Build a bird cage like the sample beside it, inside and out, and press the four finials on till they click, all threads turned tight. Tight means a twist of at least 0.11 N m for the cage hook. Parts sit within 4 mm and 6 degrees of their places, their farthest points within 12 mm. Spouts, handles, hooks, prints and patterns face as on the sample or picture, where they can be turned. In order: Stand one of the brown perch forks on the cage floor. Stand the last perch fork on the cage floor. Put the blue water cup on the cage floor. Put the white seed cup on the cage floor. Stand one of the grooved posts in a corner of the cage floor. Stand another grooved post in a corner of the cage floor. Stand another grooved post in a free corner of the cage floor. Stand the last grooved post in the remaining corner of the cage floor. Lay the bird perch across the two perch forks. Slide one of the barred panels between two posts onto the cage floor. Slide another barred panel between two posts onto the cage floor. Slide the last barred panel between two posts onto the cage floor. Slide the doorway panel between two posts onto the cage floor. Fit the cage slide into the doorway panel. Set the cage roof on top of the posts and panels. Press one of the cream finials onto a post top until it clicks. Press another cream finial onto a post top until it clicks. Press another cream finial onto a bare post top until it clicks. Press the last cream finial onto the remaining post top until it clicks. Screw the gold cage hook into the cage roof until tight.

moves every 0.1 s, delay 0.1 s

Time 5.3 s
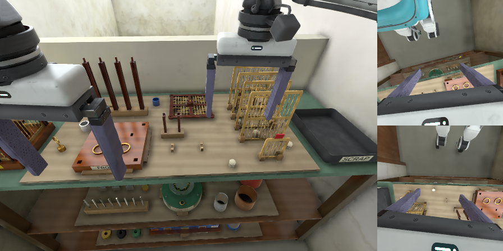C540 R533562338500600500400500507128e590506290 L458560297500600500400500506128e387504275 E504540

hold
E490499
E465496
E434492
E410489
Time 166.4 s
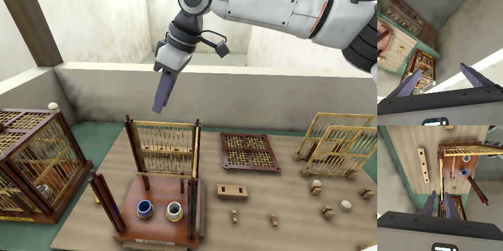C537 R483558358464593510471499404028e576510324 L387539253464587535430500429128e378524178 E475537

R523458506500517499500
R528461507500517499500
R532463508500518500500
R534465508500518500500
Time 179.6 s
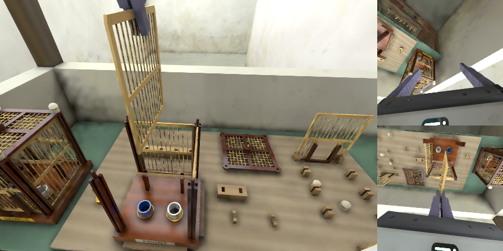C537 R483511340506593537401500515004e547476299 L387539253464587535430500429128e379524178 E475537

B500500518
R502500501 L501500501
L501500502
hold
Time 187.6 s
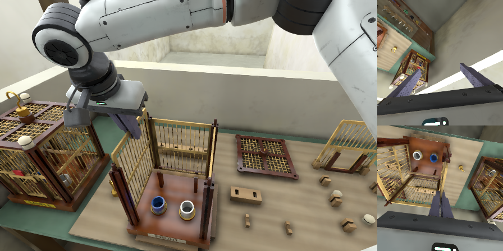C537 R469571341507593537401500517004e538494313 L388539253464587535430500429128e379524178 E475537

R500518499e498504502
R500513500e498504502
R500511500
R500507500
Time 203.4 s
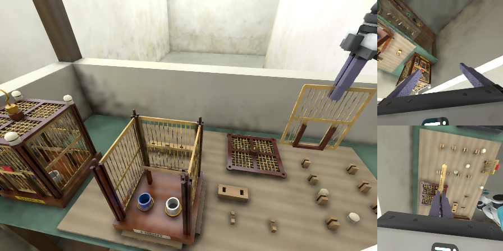C537 R608559371494600501482500402003e620521300 L387539253464587535430500429128e378524178 E475537

R455473492
R455474490
R455474488e489483505
R456474486e488478503
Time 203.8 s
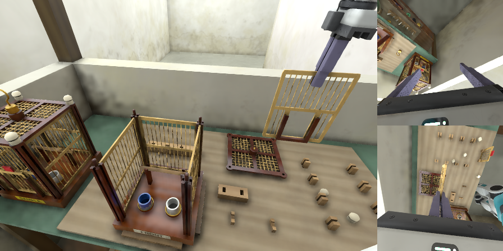C537 R588547367494600501482500402003e615515303 L387539253464587535430500429128e378524178 E475537

R457474484e488479501
R457475482e488480501
R458476480e487479500
R458476478e485479500
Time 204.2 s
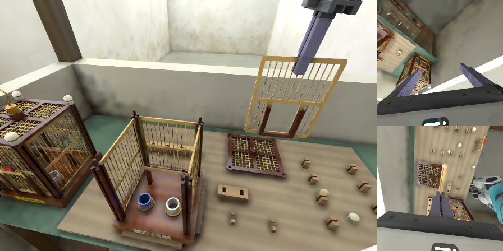C537 R568536359494600501482500402003e610506304 L387539253464587535430500429128e378524178 E475537

R458476477e484479500
R459476476e482479500
R459478476e481480500
R458479476e479480500
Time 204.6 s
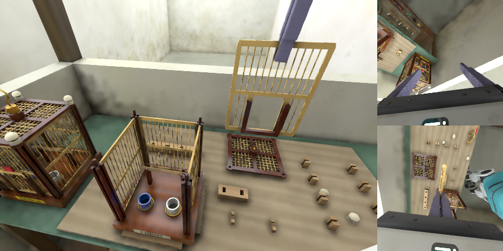C537 R550525349494600501482500402003e603496304 L387539253464587535430500429128e378524178 E475537

R457480476e476480500
R457482476e474481499
R456483476e473481498
R455485476e471481498
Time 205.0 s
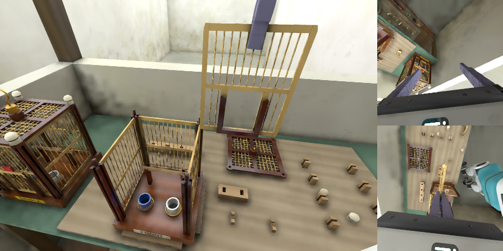C537 R530516338494600501482500402003e592487303 L387539253464587535430500429128e378524178 E475537

R454488476e469483497
R453491476e467485496
R453493477e466487496
R452496478e465488496
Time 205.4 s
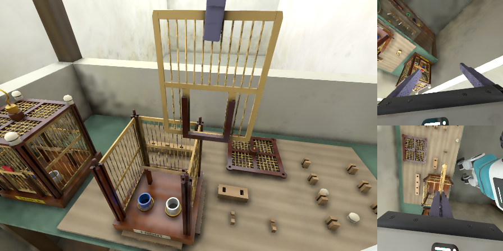C537 R510511327494600501482500402003e578479302 L387539253464587535430500429128e378524178 E475537

R452499478e464490495
R453500478e463492494
R457500480e465495493
R462501483e468497493
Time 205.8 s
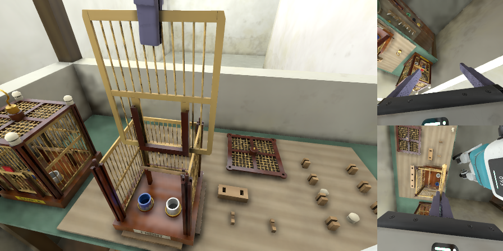C537 R489511317494600501482500402003e561475300 L387540253464587535430500429128e379524178 E475537

R473501488e477499494
R483501493e486499496
R492500497
hold
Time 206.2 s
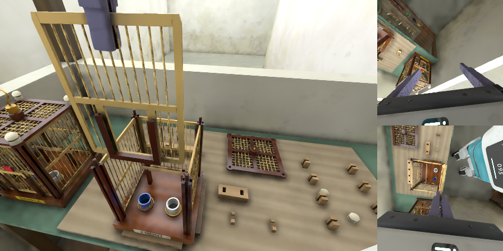C537 R478511312494600501482500402003e550474297 L387539253464587535430500429128e379524178 E475537

hold
hold
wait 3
R501508500
R501517500
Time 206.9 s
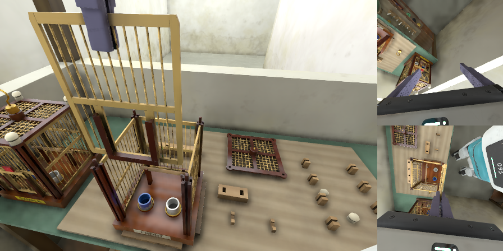C537 R478511312493600501482500402003e550474297 L387539253464587535430500429128e378524178 E475537

R498519501499500499500
R496517501499500498500
R498513500500500498500
R501509499
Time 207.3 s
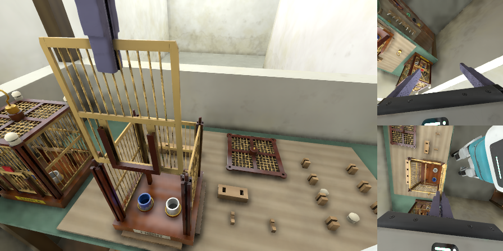C537 R477519312495600500482499402003e550476300 L387539253464587535430500429128e378524178 E475537

R502504499
hold
hold
hold
